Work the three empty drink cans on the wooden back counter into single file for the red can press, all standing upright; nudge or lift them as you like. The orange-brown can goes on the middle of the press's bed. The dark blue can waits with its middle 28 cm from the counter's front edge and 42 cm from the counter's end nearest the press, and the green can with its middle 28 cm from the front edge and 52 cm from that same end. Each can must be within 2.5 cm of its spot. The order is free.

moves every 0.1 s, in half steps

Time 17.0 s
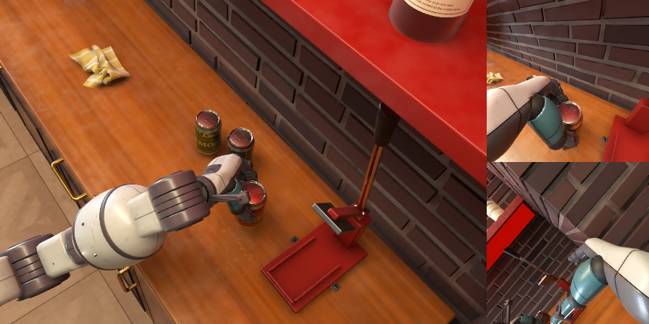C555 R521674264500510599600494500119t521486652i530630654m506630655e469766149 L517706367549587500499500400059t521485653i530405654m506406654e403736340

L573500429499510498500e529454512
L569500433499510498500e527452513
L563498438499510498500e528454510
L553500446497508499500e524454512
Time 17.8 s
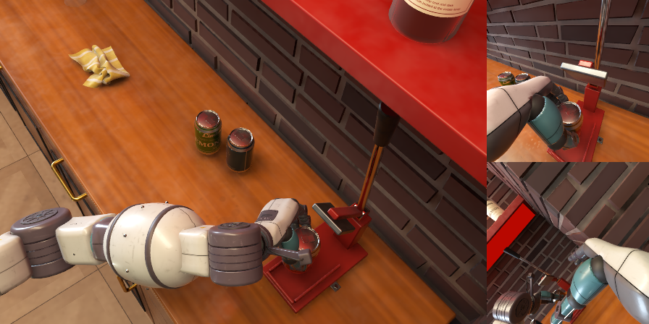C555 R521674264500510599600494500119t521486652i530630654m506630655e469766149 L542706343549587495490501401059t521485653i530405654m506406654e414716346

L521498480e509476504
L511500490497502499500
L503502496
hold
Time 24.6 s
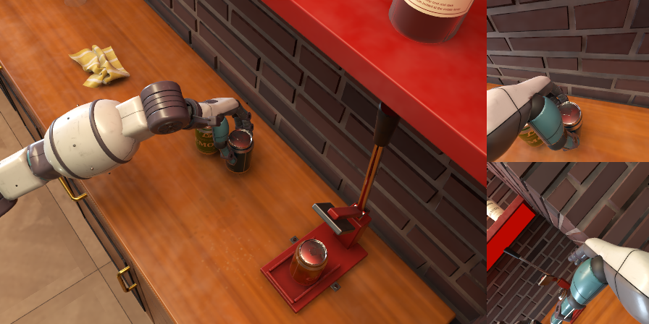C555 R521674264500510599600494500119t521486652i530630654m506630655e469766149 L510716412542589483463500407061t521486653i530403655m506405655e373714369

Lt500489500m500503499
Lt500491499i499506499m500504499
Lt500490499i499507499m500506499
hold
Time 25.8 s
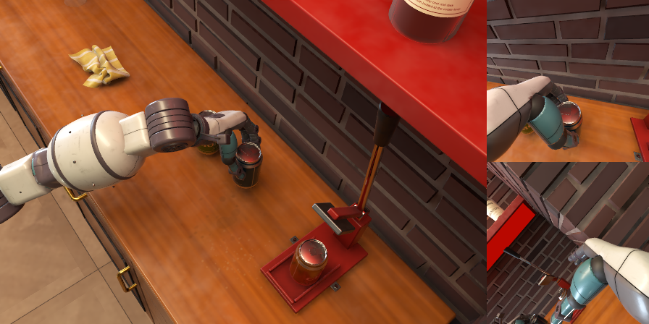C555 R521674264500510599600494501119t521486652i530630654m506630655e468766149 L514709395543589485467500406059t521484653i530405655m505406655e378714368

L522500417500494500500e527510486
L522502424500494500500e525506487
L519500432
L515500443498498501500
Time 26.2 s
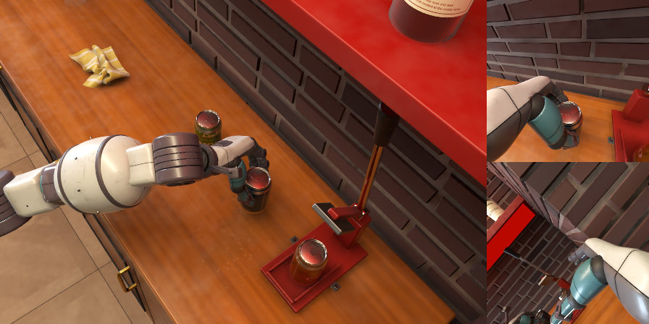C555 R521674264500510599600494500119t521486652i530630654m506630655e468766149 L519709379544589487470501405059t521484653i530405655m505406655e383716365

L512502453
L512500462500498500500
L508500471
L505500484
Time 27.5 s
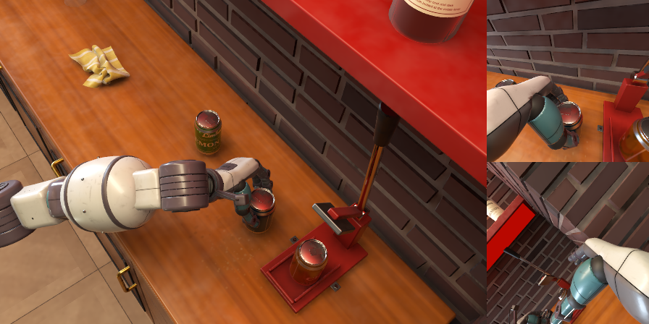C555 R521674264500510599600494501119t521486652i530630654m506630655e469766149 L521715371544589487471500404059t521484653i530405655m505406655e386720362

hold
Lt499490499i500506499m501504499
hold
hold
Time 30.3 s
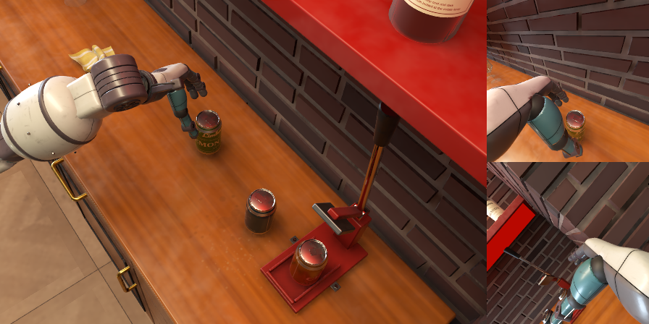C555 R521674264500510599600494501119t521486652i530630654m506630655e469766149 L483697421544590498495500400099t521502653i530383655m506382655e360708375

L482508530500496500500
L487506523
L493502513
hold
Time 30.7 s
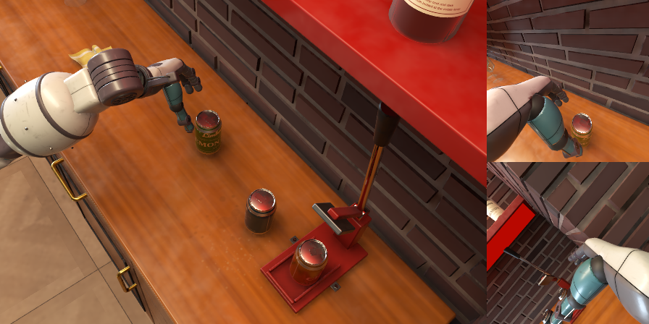C555 R521674264500510599600494501119t521486652i530630654m506630655e469766149 L481698425544590499497500400099t521502653i530383655m506382655e358708375

hold
hold
L511522499t500497500i500504500m500503500
L520542499t500495500i500505500m500504500
L526554498i500505500m500504500e507518492
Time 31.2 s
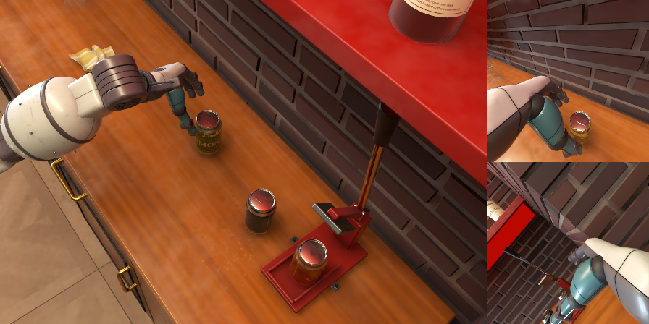C555 R521674264500510599600494500119t521486652i530630654m506630655e469766149 L483702425544590499497500400094t521499653i530386655m506385655e359710374

L526552498t500496500i500505500m500504500e507516492
L523548497t500496500i500505500m500504500e509518491
L520540499t500496500i500505500m500505500e510518493
L516530501t500496500i500505500m500505500e506512495
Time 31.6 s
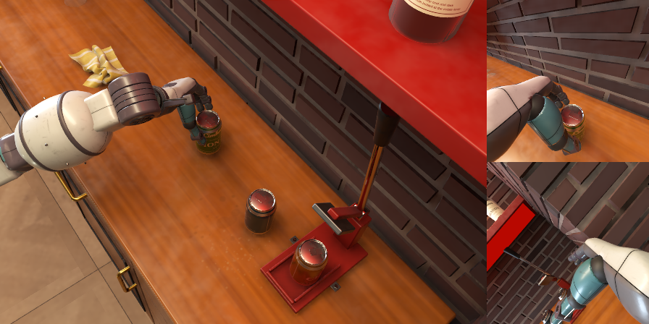C555 R521674264500510599600494500119t521486652i530630654m506630655e469766149 L488712425544590498497500400083t521494653i530392655m506390655e360713373

L511524499t500496500i500505500m500505500
L504512500t500496500i500505500m500505500
L502506499t500496500i500505500m500505499
Lt500496500i500505500m500505499
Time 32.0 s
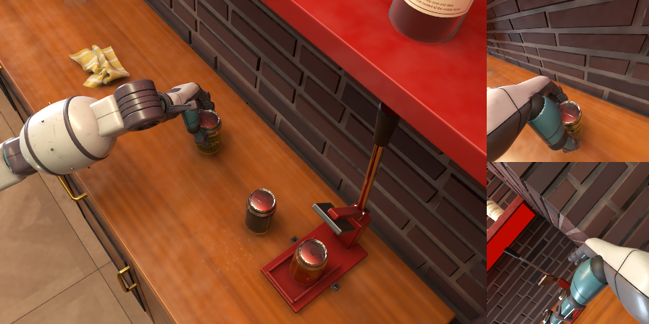C555 R521674264500510599600494500119t521486652i530630654m506630655e469766149 L489715425544590499497500400072t521490653i530399655m506396655e361715372

Lt500496500i500505500m500505500
Lt500496500i500505500m500505500
Lt500496500i500505500m500505500
Lt500501500i499500500m500505500
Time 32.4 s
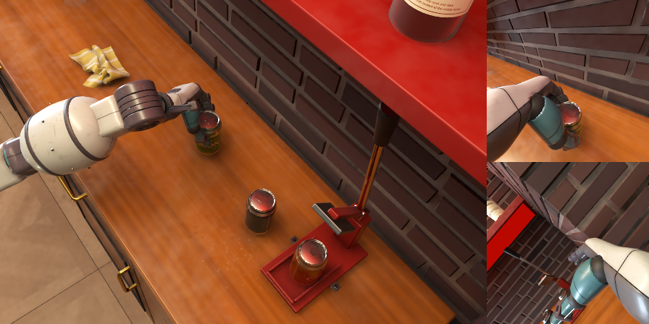C555 R521674264500510599600494501119t521486652i530630654m506630655e469766149 L490716425544590499497500400063t521486653i530404655m506403654e361715372

Lt500501500i500499500m500505500
Lm500505500
Lt500498500i500501500m499500500
Lt500493500i500503500
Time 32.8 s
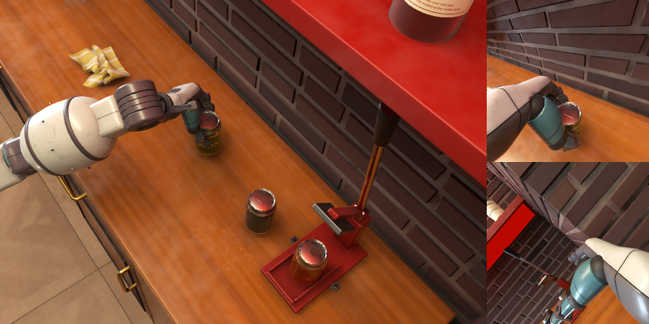C555 R521674264500510599600494501119t521486652i530630654m506630655e469766149 L490716424544590499497500400063t521488653i530403655m506407655e361715372

Lt500490499i500506499m500501499
Lt500490499i500506499m501503499
hold
L500498500t500490499i500507499m500505499
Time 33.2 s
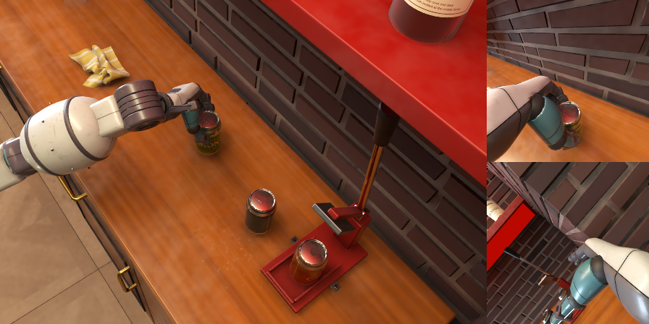C555 R521674264500510599600494501119t521486652i530630654m506630655e469766149 L490716425544590499497500400059t521485653i530404654m506406654e361715372

L500486500
L503472496
L510468479
L519472459500502500500
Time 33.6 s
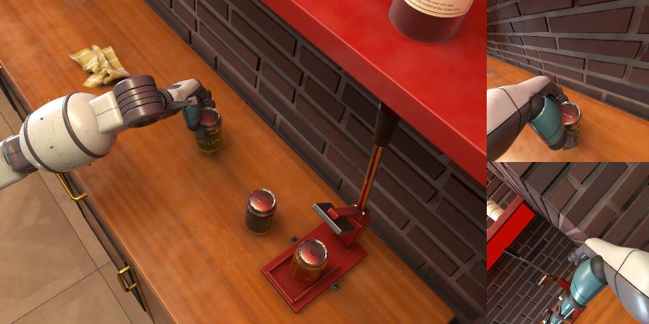C555 R521674264500510599600494500119t521486652i530630654m506630655e469766149 L490711423545590499497500400059t521485653i530405654m506406654e363713372

L529484438500504500500
L533494429500506500500e523504493
L535500428500506500500e523504493
L532500432498506501500
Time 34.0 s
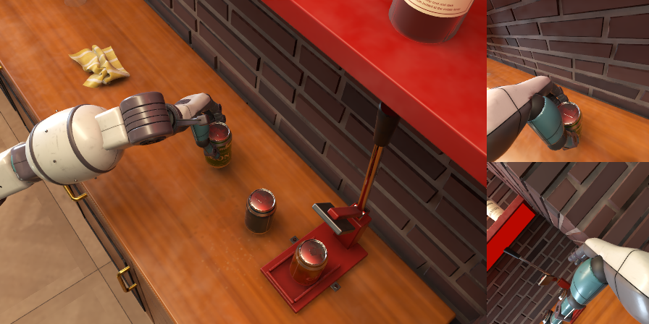C555 R521674264500510599600494501119t521486652i530630654m506630655e468766149 L497709409545589497493501400059t521485653i530405654m506406654e368714371

R500500500 L528500436498506501500
L525500444500506500500
L523500452
L518500461500504500500
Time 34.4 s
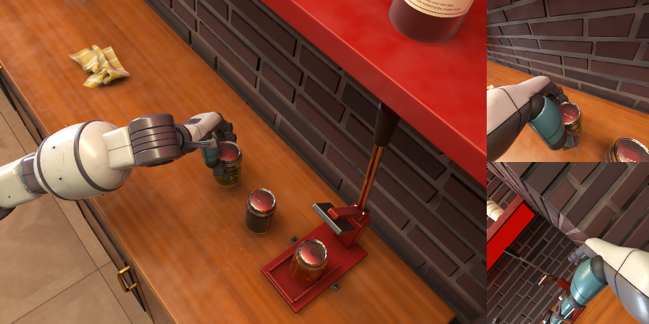C555 R521674264500510599600494500119t521486652i530630654m506630655e469766149 L503709396545589496490500401059t521485653i530405654m506406654e373716368

L515500468
L512500476498502501500
L507500487
hold
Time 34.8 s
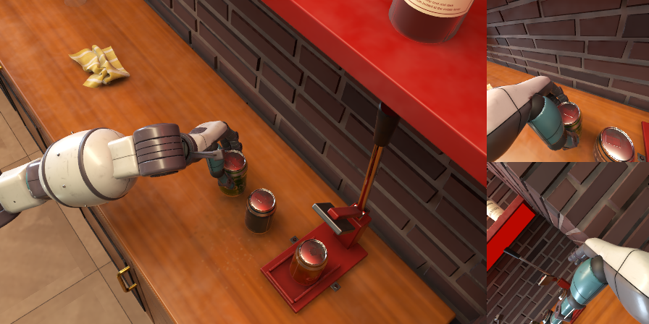C555 R521674264500510599600494500119t521486652i530630654m506630655e469766149 L505709391544590495488500401059t521485653i530405654m506406654e376717367

hold
hold
L500510500e495500503
L499522498e489506501
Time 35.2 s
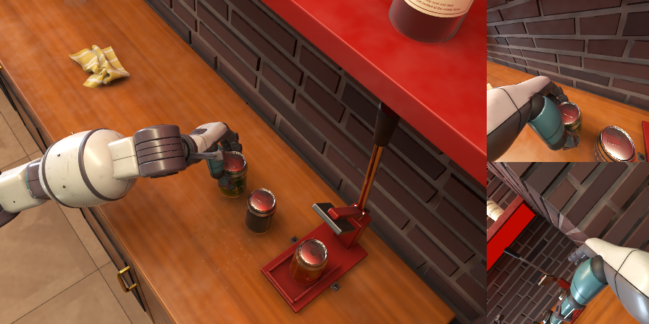C555 R521674264500510599600494501119t521486652i530630654m506630655e469766149 L505710391544590494488500401059t521485653i530405654m506406654e376717367

L500526500
L498524501
L498520501
L500514500
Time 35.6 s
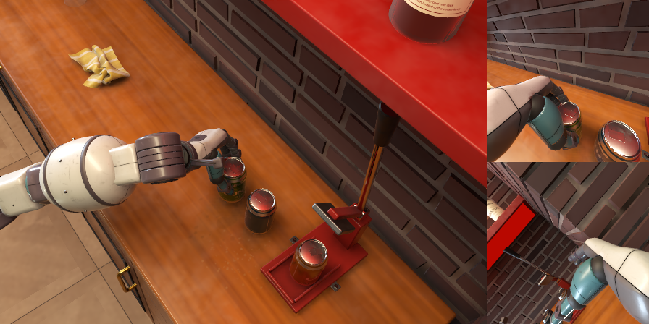C555 R521674264500510599600494501119t521486652i530630654m506630655e469766149 L505715391544590494488500401059t521485653i530405654m506406654e374719367

hold
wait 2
Lt501495500i500503500m500502500
L500498500t501500500i500501500m500501500
Lt500501500i500499500m500499500
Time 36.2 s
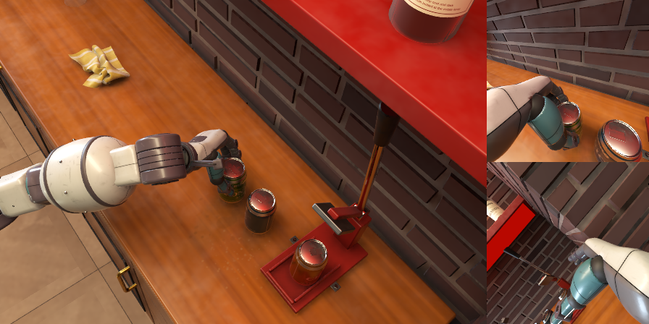C555 R521674264500510599600494501119t521486652i530630654m506630655e469766149 L505715391544590494488500401060t522486653i530404654m506406654e374720367

hold
Lt499500500i500499500m500498500
L498498501t500501500i500499500
L494488501t500505500i500494500m500495500
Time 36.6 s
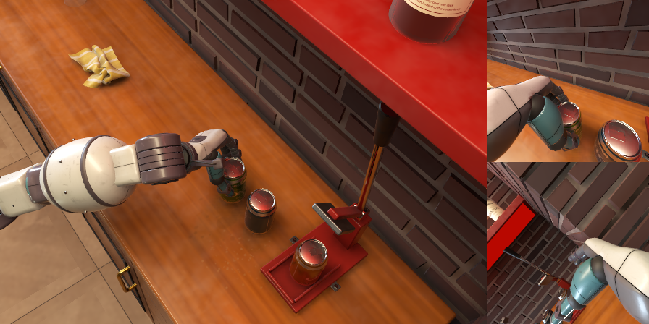C555 R521674264500510599600494501119t521486652i530630654m506630655e469766149 L505715391544590494488500401063t521487653i530403654m506404654e374720367

L487474502t500508500i500490500m500489500
L481460503t500509500i500488500m500487500
L474452502t500509500i500489500m500487500
L462444497t500509500i500490500m500488500e481476516
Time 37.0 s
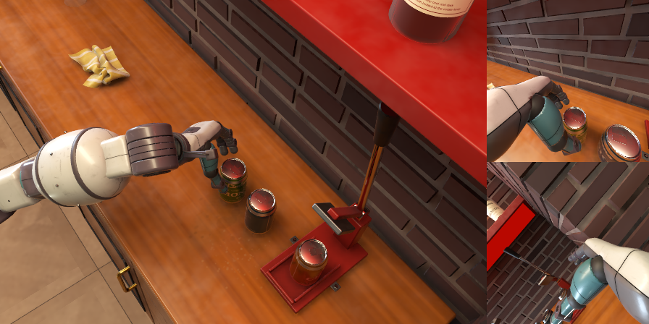C555 R521674264500510599600494501119t521486652i530630654m506630655e469766149 L501708391544589495488500401087t521497653i530390654m506390654e373717368

L449440493i500493500e472474519
L437446483t500502500e464480518
L432456477
L433466474
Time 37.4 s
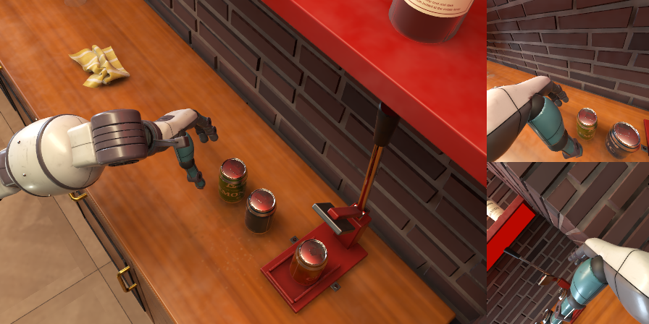C555 R521674264500510599600494501119t521486652i530630654m506630655e469766149 L488696388545589495488500401099t521502653i530383655m505383654e365713372

L438474476
L446480478
L451480480
L460482483e475488508
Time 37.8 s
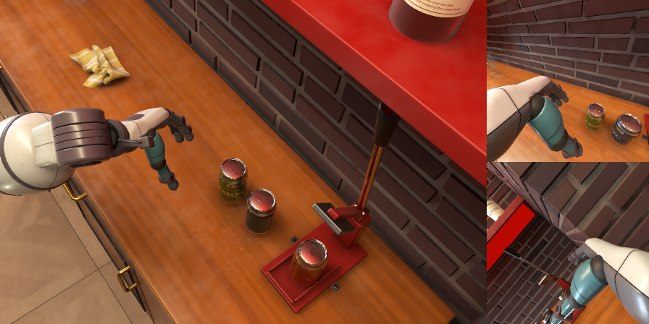C555 R521674264500510599600494501119t521486652i530630654m506630655e469766149 L476691383545589495488500401099t521502653i530383655m505382654e357713374

L466486486
L472490490
L479492490
hold
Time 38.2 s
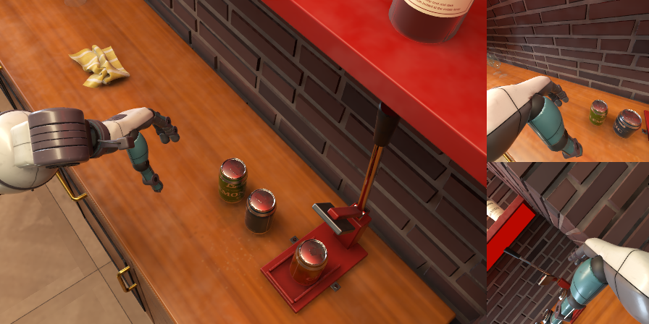C555 R521674264500510599600494501119t521486652i530630654m506630655e469766149 L470688380545589495488500401099t521502653i530383655m505382654e353711375

L497500499
hold
hold
hold
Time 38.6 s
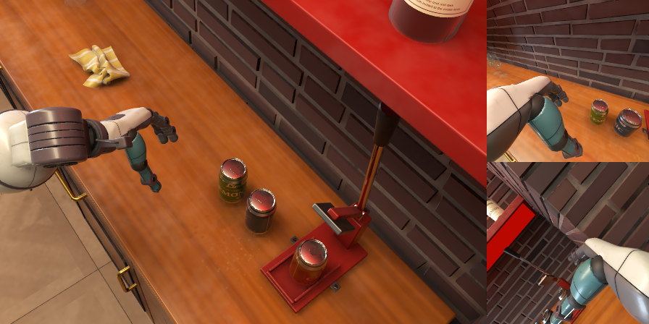C555 R521674264500510599600494501119t521486652i530630654m506630655e469766149 L469688380544589494488500401099t521502653i530383655m505382654e353711375

hold
hold
hold
hold
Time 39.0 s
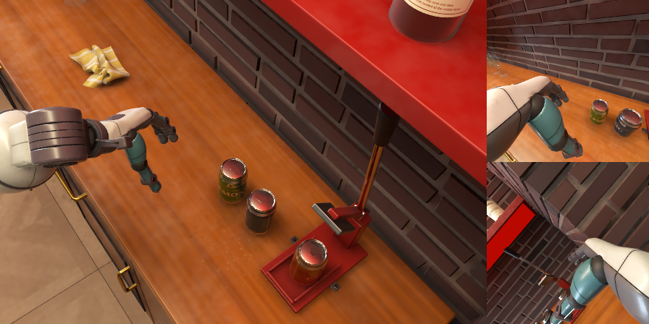C555 R521674264500510599600494501119t521486652i530630654m506630655e469766149 L469688380544590494488500401099t521502653i530383655m505382654e353711375

hold
hold
hold
hold
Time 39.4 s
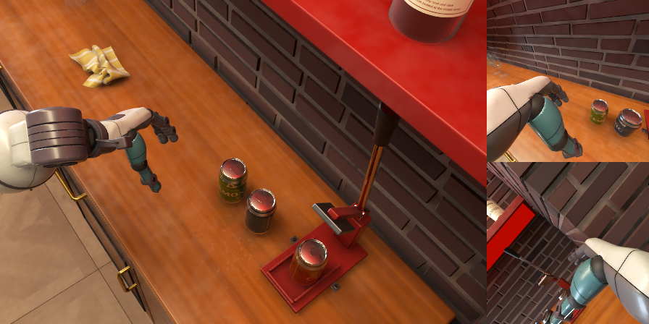C555 R521674264500510599600494501119t521486652i530630654m506630655e469766149 L469688380544590494488500401099t521502653i530383655m505382654e353711375

hold
hold
hold
hold
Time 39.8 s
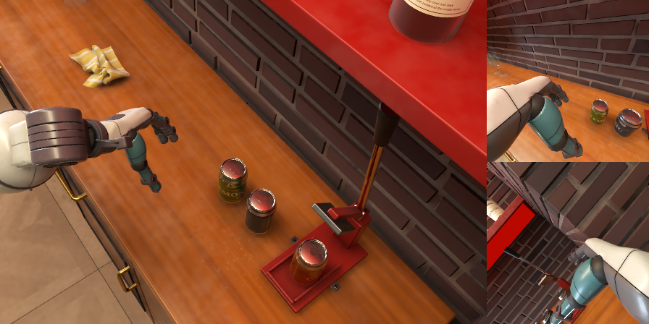C555 R521674264500510599600494501119t521486652i530630654m506630655e469766149 L469688380544590494488500401099t521502653i530383655m505382654e353711375

done
